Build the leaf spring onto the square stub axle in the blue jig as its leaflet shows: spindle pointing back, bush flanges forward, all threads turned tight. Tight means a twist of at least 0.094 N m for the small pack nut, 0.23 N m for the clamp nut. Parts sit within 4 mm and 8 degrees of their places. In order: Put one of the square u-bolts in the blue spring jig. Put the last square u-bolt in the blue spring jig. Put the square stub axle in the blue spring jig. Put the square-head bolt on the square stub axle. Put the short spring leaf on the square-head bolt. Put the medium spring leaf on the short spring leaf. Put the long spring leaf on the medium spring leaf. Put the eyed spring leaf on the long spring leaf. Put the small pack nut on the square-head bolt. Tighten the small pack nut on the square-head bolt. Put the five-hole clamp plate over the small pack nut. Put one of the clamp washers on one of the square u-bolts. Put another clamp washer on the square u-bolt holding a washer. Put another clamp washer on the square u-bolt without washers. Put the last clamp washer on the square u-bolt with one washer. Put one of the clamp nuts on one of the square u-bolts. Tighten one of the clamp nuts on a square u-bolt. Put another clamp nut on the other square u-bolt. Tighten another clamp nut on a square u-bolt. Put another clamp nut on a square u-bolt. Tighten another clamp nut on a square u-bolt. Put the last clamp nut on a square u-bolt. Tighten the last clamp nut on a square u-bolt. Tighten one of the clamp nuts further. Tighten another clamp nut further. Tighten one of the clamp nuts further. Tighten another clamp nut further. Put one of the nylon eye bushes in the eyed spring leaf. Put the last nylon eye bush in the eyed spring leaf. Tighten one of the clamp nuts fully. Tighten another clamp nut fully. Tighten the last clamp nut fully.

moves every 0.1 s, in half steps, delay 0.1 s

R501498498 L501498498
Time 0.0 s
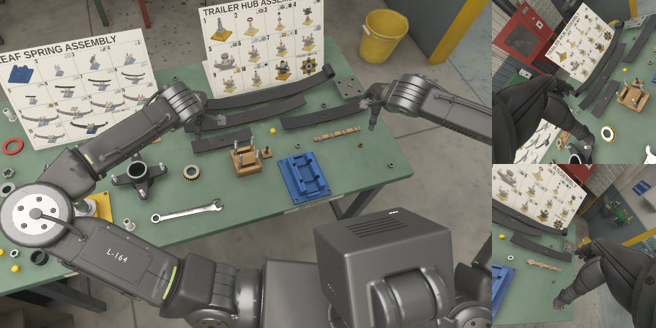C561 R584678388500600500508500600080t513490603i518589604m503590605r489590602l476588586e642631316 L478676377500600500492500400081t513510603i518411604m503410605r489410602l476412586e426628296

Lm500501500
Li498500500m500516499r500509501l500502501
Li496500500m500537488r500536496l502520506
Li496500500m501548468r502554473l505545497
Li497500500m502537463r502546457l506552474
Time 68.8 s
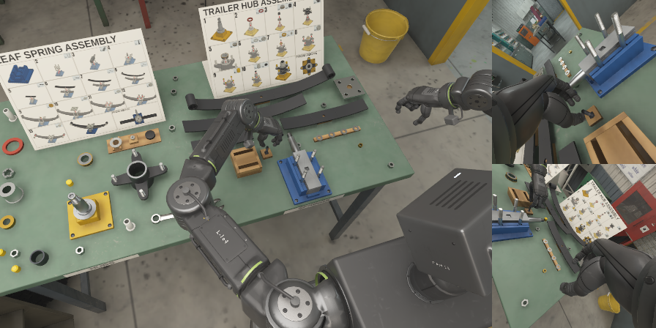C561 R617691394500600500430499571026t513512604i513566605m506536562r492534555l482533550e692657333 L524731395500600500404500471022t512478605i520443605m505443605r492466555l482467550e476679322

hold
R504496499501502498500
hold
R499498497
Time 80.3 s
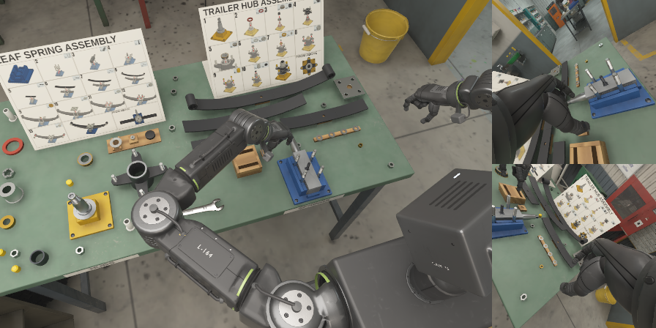C561 R621689394500600501433500574026t513512604i513566605m506536562r492534555l482533550e694658330 L527714381508600498422506438035t513493605i513427605m505463562r492466555l482467549e462669309

L397498526496452499500t500497500m500500497
L397498526497452497500r500500498l500499499
L399498527499454497500i500501500l500499499
L399500527498454499500t500503500m500500503r500500502l500500502e489490482
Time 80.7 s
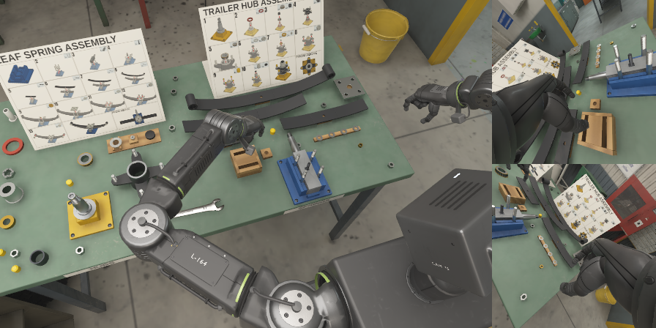C561 R621689394500600501433500574026t513512604i513566605m506536562r492534555l482533550e694658330 L512714385510599499440505420032t513490605i512428606m505463560r492466554l482467548e458668303

L399500527498454499500m500500503r500500502l500500501e492488487
L400498525496454499500
L400498525499452497500r500500501l500500501
L400502525499452497500
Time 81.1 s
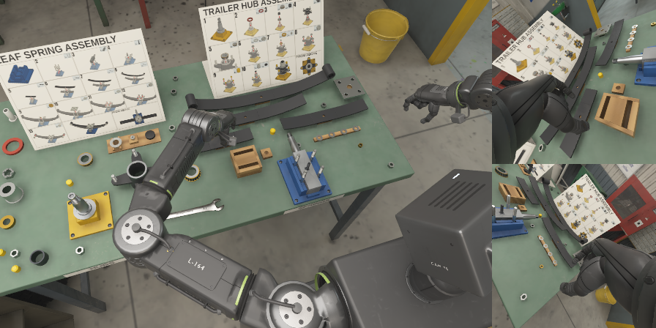C561 R621689394500600501433500574026t513512604i513566605m506536562r492534555l482533550e694658330 L492714391512599500468504405034t513493605i513428606m505463562r492466555l482467549e456666299

L402512526498452499500
L411528524496454499500
L422550522496454499500
L438570516498454499500
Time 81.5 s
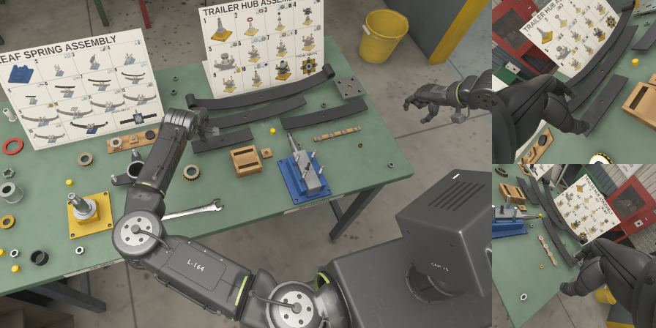C561 R621689394500600501433500574026t513512604i513566605m506536562r492534555l482533550e694658330 L475717396514599501497502400034t513493605i512428606m505463562r492466556l482467550e455667299

L460584508498454499500e511524518
L480584504498460499500e512526514
L494570500500470500500e512524516
L501550498500480500500e509518511
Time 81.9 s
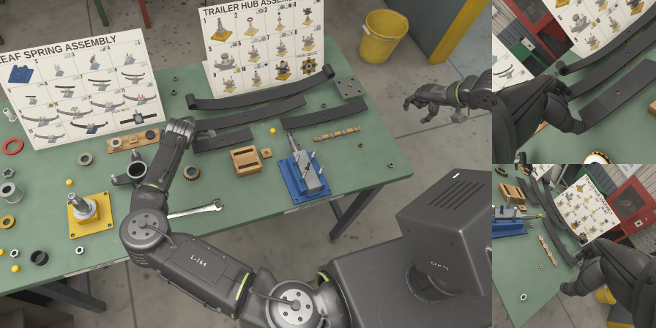C561 R621689394500600501433500574026t513512604i513566605m506536562r492534555l482533550e694658330 L468731398514599503523500403034t513493605i513428606m505463562r492466556l482467550e457671301

L501528498
L501514498
hold
hold
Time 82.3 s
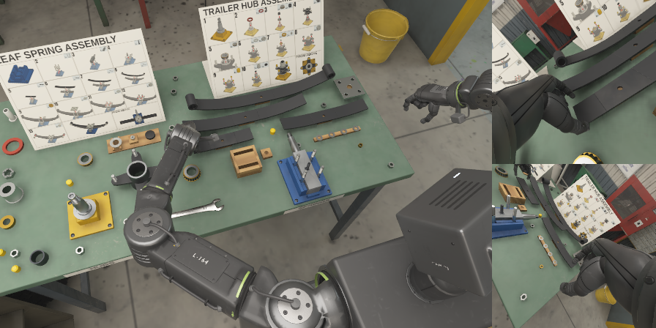C561 R621689394500600501433500574026t513512604i513566605m506536562r492534555l482533550e694658330 L467736398514599504530500405034t513493605i513428606m505463562r492466556l482467550e458673302

hold
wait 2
R479508500499502502500t500495500i500505500
R455518505499506502500
R424530508499508502500
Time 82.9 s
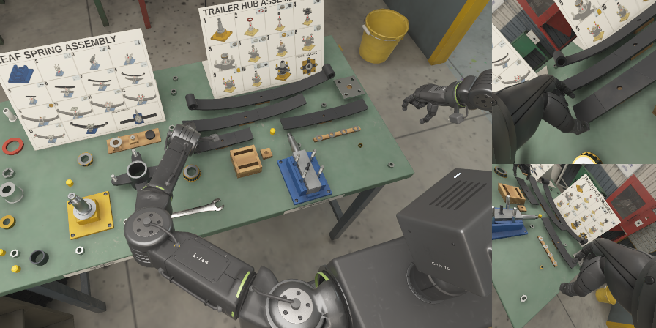C561 R619690395500600501434499575029t513510604i513568605m506536562r492534555l482533550e693657331 L468736398514599504530500404034t513493605i513428606m505463562r492466556l482467550e458673302

R404536512499510504500e447476574
R389542513499512504500
R383544513499514504500
R381546513498514506500
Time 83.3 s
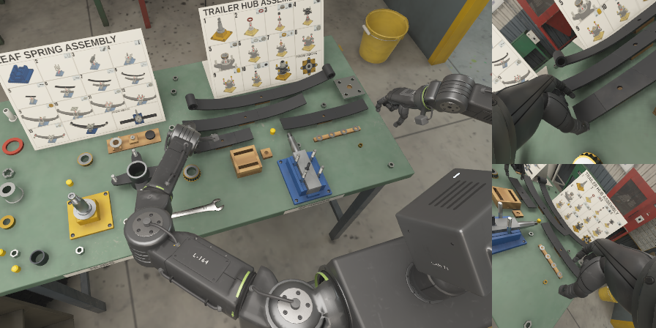C561 R602697397499600499439500579033t513508604i513571605m506536562r492534555l482533550e686654342 L467736398514599504530500404034t513493605i513428606m505463562r492466556l482467550e458673302

R381546513498514506500
R380546515498514506500
R378546514500512506500e389504574
R378546514501512504500
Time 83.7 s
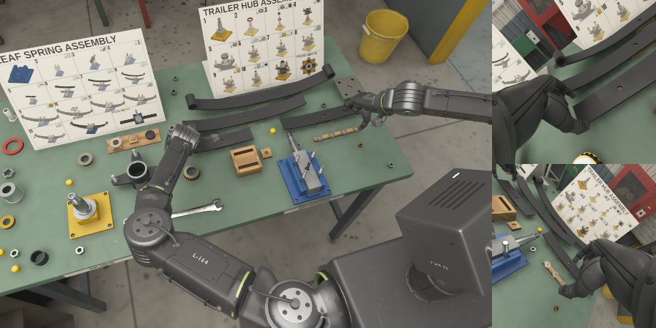C561 R581705400496600497445500584033t513507604i513571605m506536562r492534555l482533550e670653358 L467736398514599504530500404034t513493605i513428606m505463562r492466556l482467550e458673302

R380546515501514504500
R380546515498514506500
R380546515498514506500
R380546515500514506500e373530529
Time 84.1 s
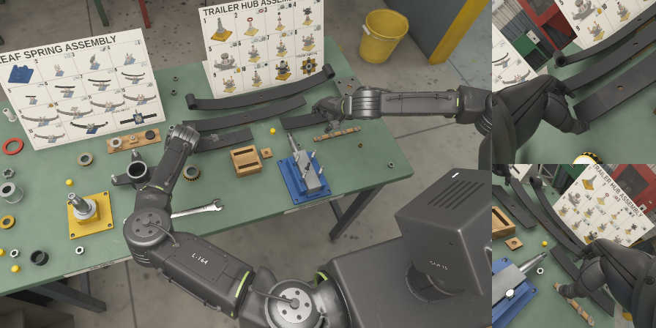C561 R559714404493600496452500588033t513507604i513571605m506536562r492534555l482533550e650655368 L467736398514599504530500404034t513493605i513428606m505463562r492466556l482467550e458673302

R380546515501514504500
R380546515501514504500
R380546515500514506500
R380546515500514506500
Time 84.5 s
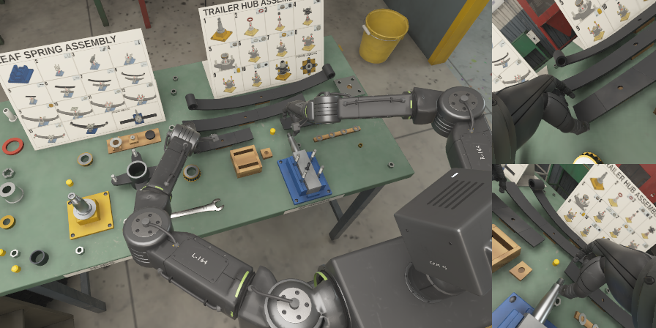C561 R538722407491600496460501591033t513507604i513571605m506536562r492534555l482533550e627661373 L467736398514599504530500404034t513493605i513428606m505463562r492466556l482467550e458673302

R384546516500514506500e365540476
R393544514501512504500e372540466
R406540512501512504500
R428534509
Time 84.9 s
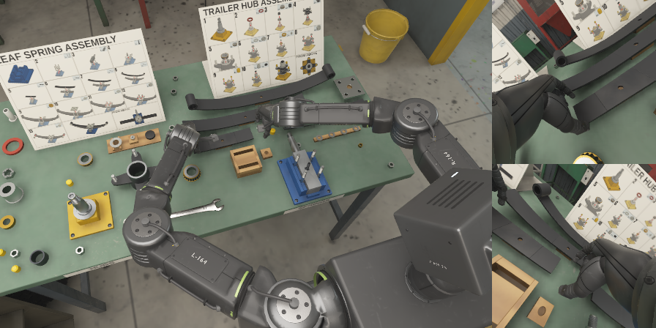C561 R519730409489599495466501594033t513507604i513571605m506536562r492534555l482533550e604668370 L467736398514599504530500404034t513493605i513428606m505463562r492466556l482467550e458673302

R452528506503506505500e437544466
R476518503503504503500e464538476
R491512501e482530484
R500506500e490522491
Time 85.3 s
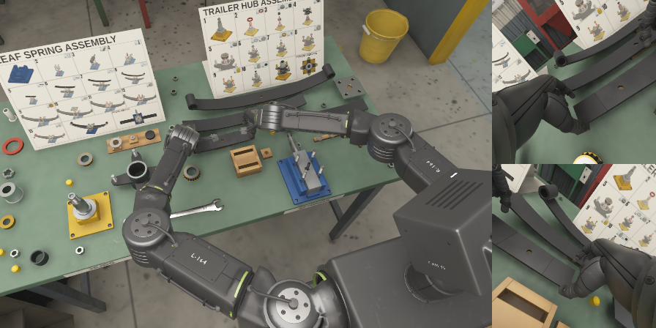C561 R508736411487599495470500595033t513507604i513571605m506536562r492534555l482533550e592675364 L467736398514599504530500404034t513493605i513428606m505463562r492466556l482467550e458673302

Re495516494
hold
hold
hold
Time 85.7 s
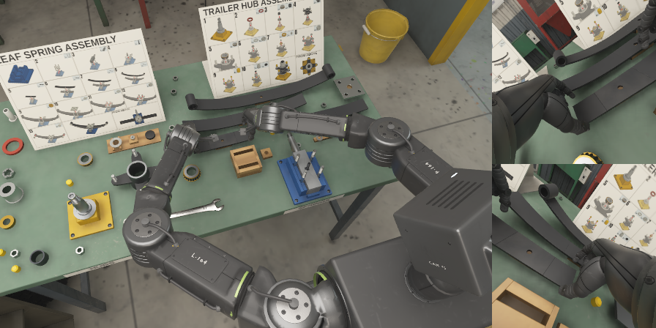C561 R508736411487599496470500595033t513507604i513571605m506536562r492534555l482533550e591678363 L467736398514599504530500404034t513493605i513428606m505463562r492466556l482467550e458673302

hold
hold
R504498499
R507498498
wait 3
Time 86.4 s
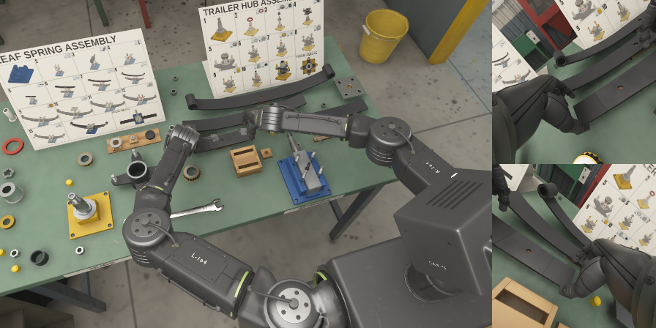C561 R509736411487599496470500596033t513507604i513571605m506536562r492534555l482533550e592678363 L467736398514599504530500404034t513493605i513428606m505463562r492466556l482467550e458673302

R505508497 L506508495
R506518495 L507518492499500502500
R506526495e497528491 L507526492
R506526495e495530490 L506528495
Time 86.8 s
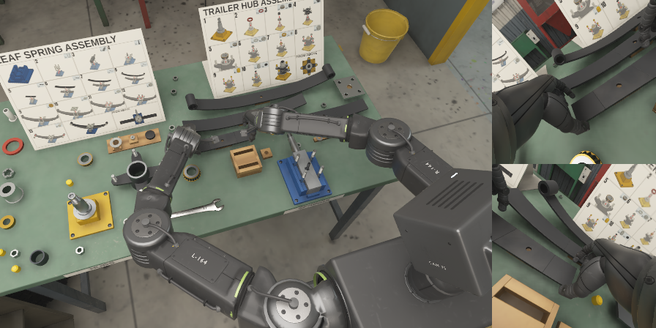C561 R509738411487599496470500596033t513507604i513571605m506536562r492534555l482533550e592679363 L467738398514599504530500404034t513493605i512428606m505463562r492466556l482467550e458674302

R505522497 L503524497
R503518499t500504500i500497500 L503516499t500498500i500502500
Rt500506500i500495500 L502508501t500496500i500504500
R502504501t500506500i500495500
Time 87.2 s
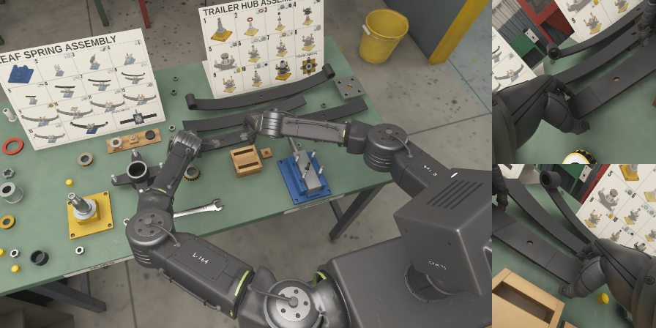C561 R509743411487599496470500596031t513509604i513570605m506536562r492534555l482533550e592683362 L468742398513599504530500404033t513492605i513429606m505463562r492466556l482467550e459676302

Rt500505500i500495500 L502500501t500496500i500504500
Rt500504500i500501500 Lt500496500i500505500
Rt500501500i500498500 Lt500496500
R503496499t500506499i500493499m500500499r500500499l501500499 Lt500496500i500502500
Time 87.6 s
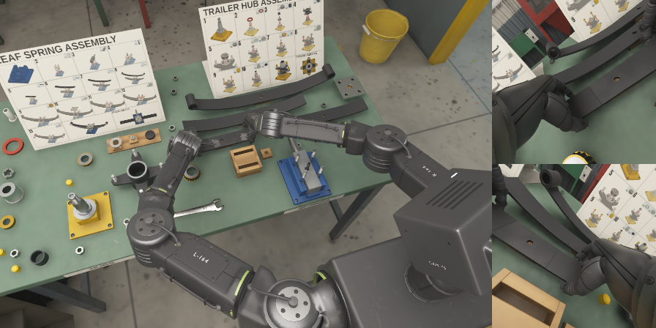C561 R509743411487599496470500595026t513513604i513567605m506536562r492534555l482533550e591683361 L468743398513599504530500404027t513488605i512433606m505463562r492466556l482467550e459676303

R503494499t501510499i501488499m500500497r500500497l501500498 L503494499t500497499i501503499
R503490499t501511498 L503490499t500493499i501508499m500500498r500500498l501500498
R503486497t501513498i501488498m500500497l500500498 L503486499t500489498i501513498m500500497
R503484497m500500497r500500498l500500498 L503482499r500500497
R503480497i501488498r500500498 L503480497t501487498i501513498m500500497l501500498
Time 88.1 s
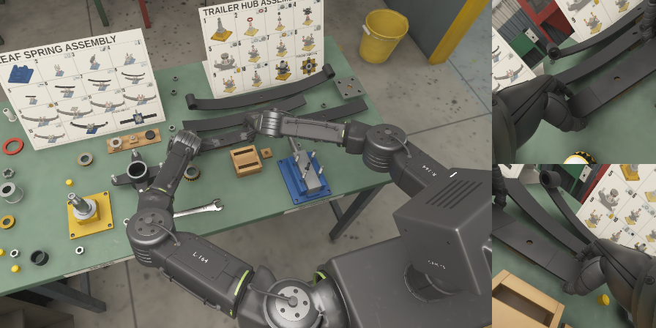C561 R509742411487599496470500596023t513515604i513565605m506536559r492534552l482533547e591683362 L468742398513599504530500404025t513487604i513436605m505463561r492466554l482467549e459676302

R503476497m500500497r499500498l500501498 L503476497t501487498m500500497r500500498
R503474497 L503474497r500500498l500500498
R503476497t501513498m500500497r500500498l500501498 L503474499m500500497r500500498l500500498
R503480499 L503480499
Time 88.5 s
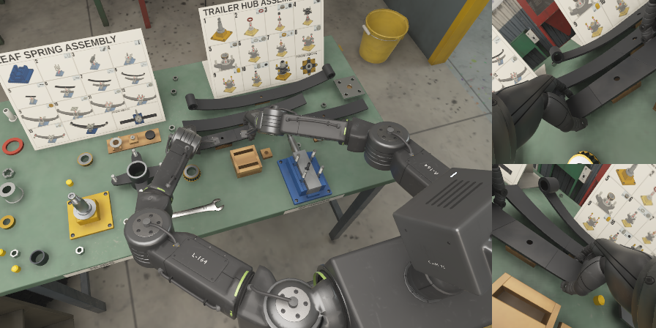C561 R509740411487599496470500596023t513515604i513564605m506536556r492534550l482534545e592681363 L468740398513599504530500404024t513486604i512437605m505463558r492466552l483467547e458674302

R503486499 L503486499m500500498r500500498l500500498
R505490497498500499500m500501499r500501499l500501499 L503490497m500500498r500500498
hold
hold
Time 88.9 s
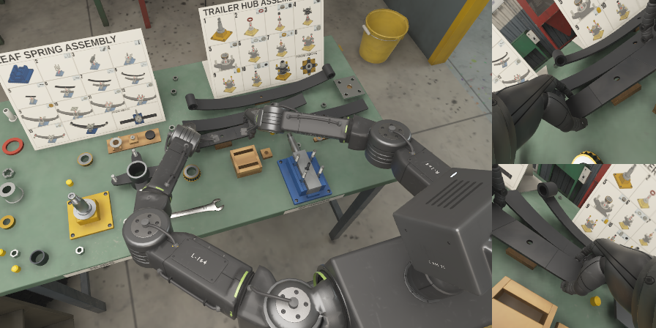C561 R509737411487599496470500596023t513515604i513564605m506536554r492534549l482534544e592680363 L467737398513599504530500404024t513486604i512437605m505463555r492467550l482467545e458674302

Lm500499499r500499499l500499499
R503496499m500501499r500501499l500500499 L503496499
hold
hold
Lm500500499r499499499l500499499
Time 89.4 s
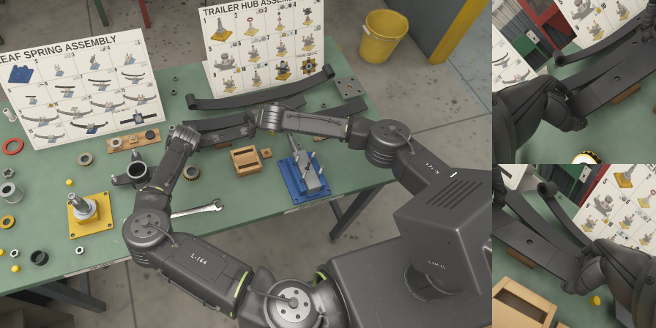C561 R509737411487599495470501596023t513515604i513564605m506538552r492535548l482535543e592680363 L468736398513599504530500404024t513486604i512437605m505462553r492466548l482466544e458673301

hold
hold
hold
L507496498
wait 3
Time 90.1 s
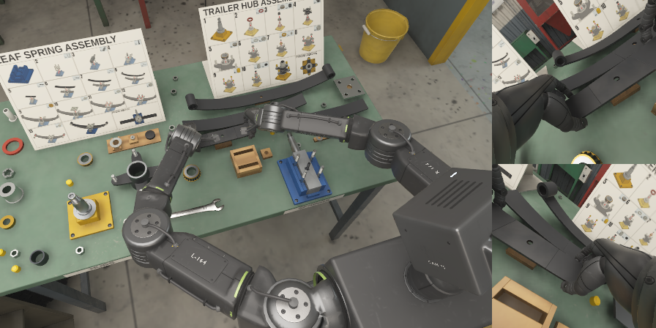C561 R509737411487599495470501596023t512515604i513564605m506538552r492535547l482535543e592680363 L468736398513599504530500404024t513486604i512437605m505462552r491465547l482465543e458674302

hold
R503474497 L504474499
R503450497 L504448499
R506418495 L507416498e493464496
R513398492 L513398493e492458493
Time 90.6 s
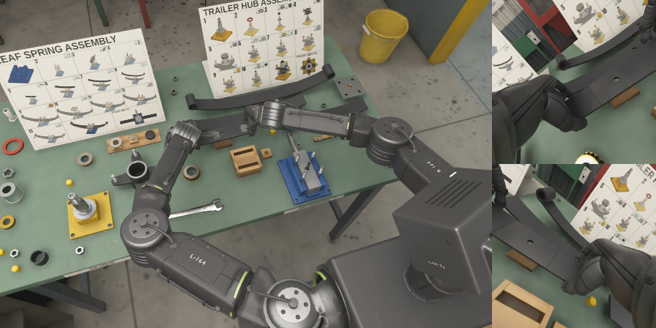C561 R509732411487599495471500596023t512515604i513564605m506538552r492535547l482535543e593679364 L468731398513599504530500404024t512486604i512437605m505462552r491465547l482465543e457672301

R531392482 L532394485e490454486
R552400474 L554400475
R578426464e588460532 L578424464
R596450455e606454529 L596450455
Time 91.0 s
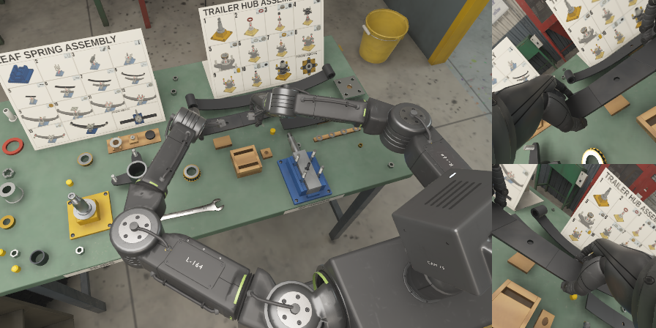C561 R515715408487599496471500596023t512515604i512564605m506538552r492535547l482535543e600671368 L474714396513599504530500405024t512486604i512437605m505462552r491465547l482465543e455665299

R608474450e610448522 L608474450e497492497
R612488445498500499500e611452514 L611488447e501500503
R612496445e607456506 L613496448e503498511
R614498446e606458498 L614498446500502500500
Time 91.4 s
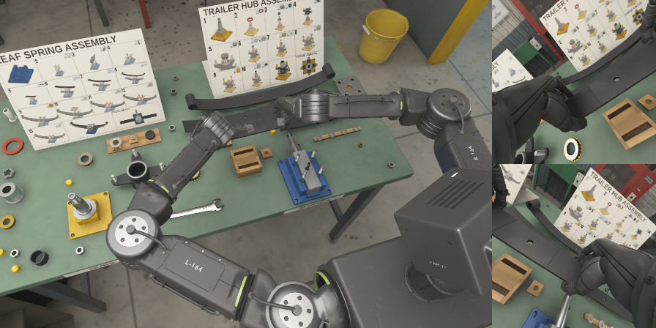C561 R533710400486599497471499596023t512515604i512564605m506538552r492535547l482535543e620662373 L492710387513599504530500405024t512486604i512437605m505462552r491465547l482465543e455662297

R614498446e605472491 L614498446
R614498446e603476484 L614498446
R614500446e601472477 L613498448
R611502447e601478471 L611502447e527482553
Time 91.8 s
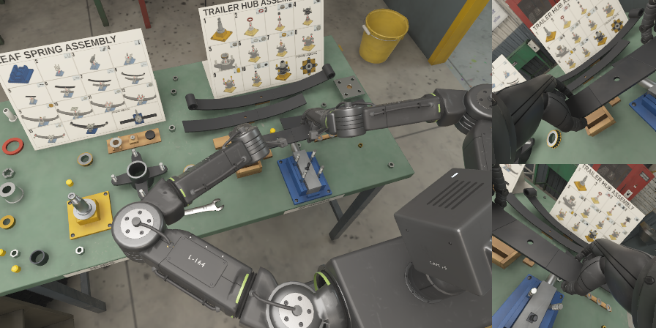C561 R552710391486599497471499596023t512515604i513564605m506538552r492535547l482535543e639657371 L511710378512599505529501404024t512486604i512437605m505462552r491465547l482465543e456662300

R604510449e594490469 L604510451e537466556
R592518454498502499500e584504468 L594518456e540458559
R567526467 L569526467t503487498r500499499e534466546
R543528478 L543526478e529472534
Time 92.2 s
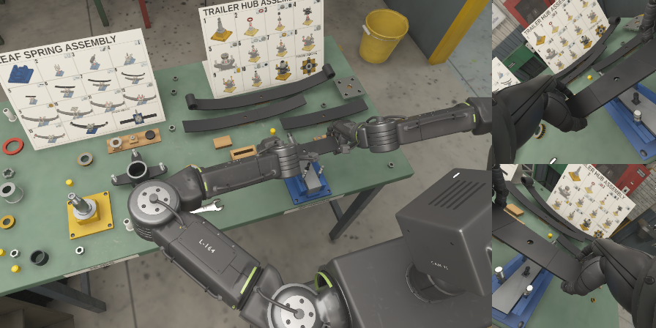C561 R570712382486599497471499596023t512515604i512564605m506538552r492535547l482535543e656655366 L529712370512599505529501404024t512486604i512437605m505462552r491465547l482465543e462658310

R521522488 L519522487e515480517
R506514494 L506512494e508482509
L501506496e506490506
hold
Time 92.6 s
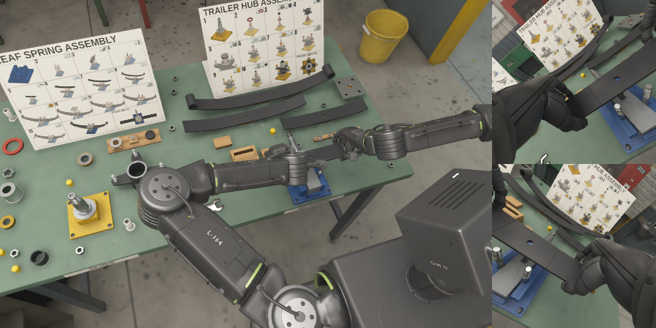C561 R573716381486599496471500596023t512515604i513564605m506538552r492535547l482535543e661657364 L532716368513599504529500404024t513486604i512437605m505462552r491464547l482465543e466654314

hold
R501498496
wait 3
R499500497498500499500 L501498496498500499500
R499500496496498499500 L499500496
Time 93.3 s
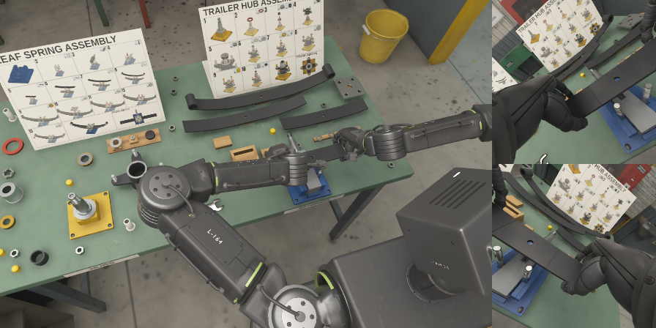C561 R574716380486599496471500596023t512515604i513564605m506538552r492535547l482535543e661657364 L532716368513599504529500404024t513486604i512437605m505462552r491464547l482465542e466653314

R499504496 L499504496499500497500
R499508496 L499510497
R499512497 L501512498
R499514497 L501514498
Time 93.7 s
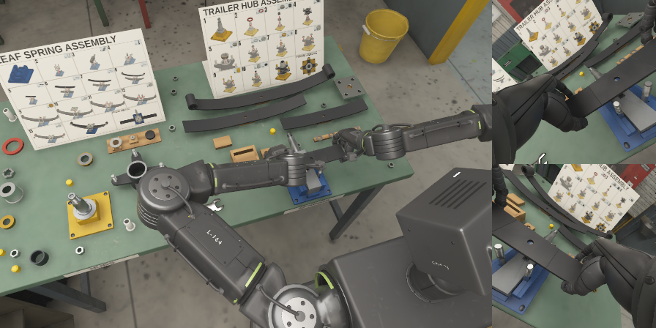C561 R573718380487599494471502596023t512515604i513564605m506538552r492535547l482535543e661657364 L532718368514599503529499404024t513486604i512437605m505462552r491464547l482465542e466654314

R501514498 L501514496
R501514496t503513498i501490499r499501499 L501514496t501486498i501511498
R501512496 L501512498
R501514498 L501512498
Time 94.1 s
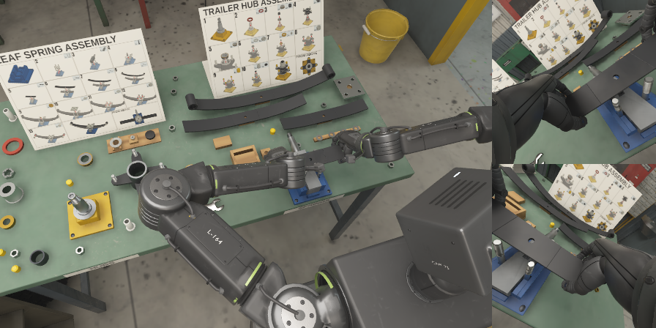C561 R573720380487599494471501596019t512517604i513560605m506538552r492536547l482535542e660659364 L532720367514599503529499404020t513484604i513441605m505462552r491464547l482465542e466656314

R500516500 L500514500
R500520500 L500518500
L500520500
R500522500t501512497i501490498 L500520500496500499500
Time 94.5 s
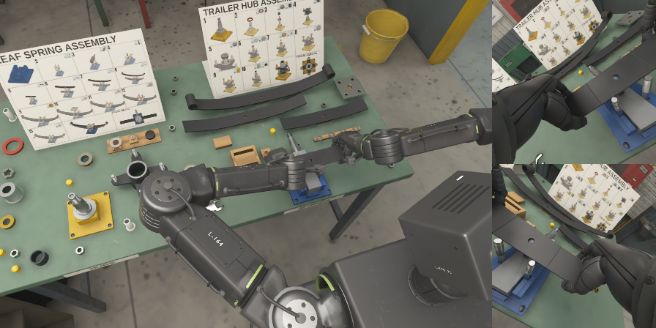C561 R573720380486599496470500596019t512517605i513560605m506538551r491536547l481535542e660659364 L532720367513599505529501404020t513484605i512441604m505463552r491464547l482465542e466656315

hold
hold
hold
hold
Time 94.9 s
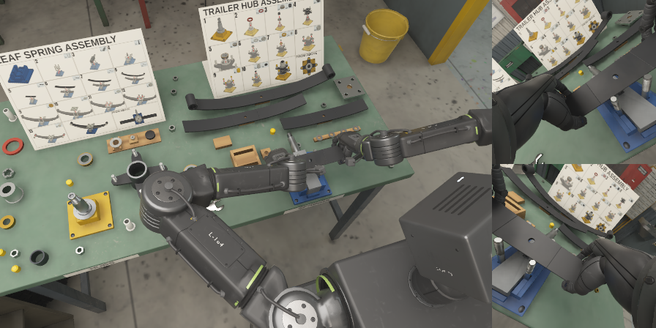C561 R573721380486599497471499596018t512517604i513559604m506537550r491536547l481535542e660660364 L532721367512599505529501404019t513484605i512441604m505463550r491464547l482465542e466657315

hold
R500504500 L499502502
R500488500 L499486502
R500478500 L497476501e496478492
R501472498 L499470497t501488497
R502472492e499484497 L502472492
